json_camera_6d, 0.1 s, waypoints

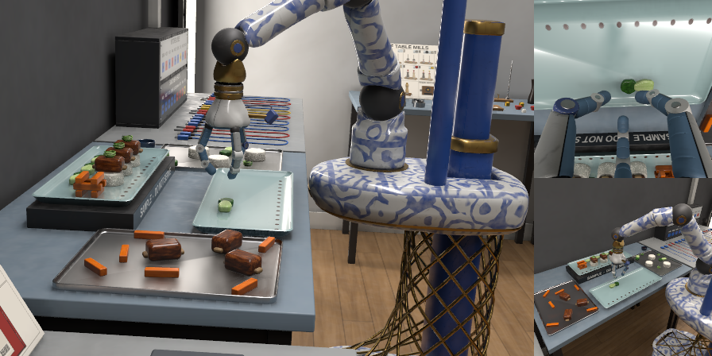R -85 -19 1487, -4 97 25, -56 18 -81, 41, tips 0 -29 147, 25 14 146, -25 15 147. Base. Camera 450, 5 -97 -26
{"arm": {"position": [-0.085, -0.019, 1.487], "rotation": [0.825, 0.175, -0.537, -0.563, 0.181, -0.807], "gripper": 0.041, "thumb": [0.000, -0.029, 0.147], "index": [0.025, 0.014, 0.146], "middle": [-0.025, 0.015, 0.147]}, "base": [0.000, 0.000, 0.000]}

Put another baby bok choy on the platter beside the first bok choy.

{"arm": {"position": [-0.097, -0.027, 1.510], "rotation": [0.754, 0.198, -0.626, -0.655, 0.163, -0.738], "gripper": 0.040, "thumb": [0.000, -0.029, 0.147], "index": [0.024, 0.014, 0.146], "middle": [-0.025, 0.015, 0.147]}, "base": [0.001, 0.000, 0.001]}
